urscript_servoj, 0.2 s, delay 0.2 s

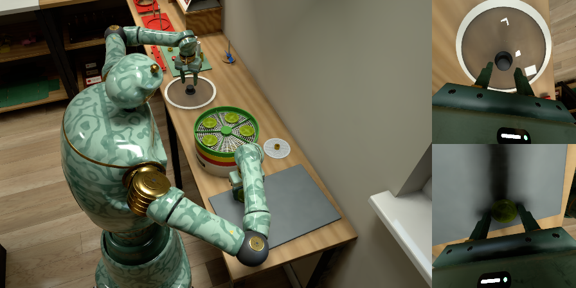R joints 78 46 -72 124 120 -123 28, 410 -177 32, 0 1 -100, -100 1 0, 60. L joints 128 89 -120 116 -124 106 -132, 392 448 65, 0 0 -100, -81 59 0, 46. Torso joints 266. Base. Camera 78 -827 1107, 22 63 -75, 94 -33 0
servoj([1.3572, 0.8007, -1.2642, 2.1682, 2.0940, -2.1406, 0.4839]) # right
rq_move(115) # right
servoj([2.2333, 1.5509, -2.0873, 2.0258, -2.1659, 1.8499, -2.3120]) # left
rq_move(147) # left
set_torso([0.266])
set_base([0.000, 0.000, 0.0000])

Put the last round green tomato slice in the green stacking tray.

servoj([1.3369, 0.7992, -1.2634, 2.1623, 2.0669, -2.1307, 0.4704]) # right
set_base([0.000, 0.000, 0.0002])
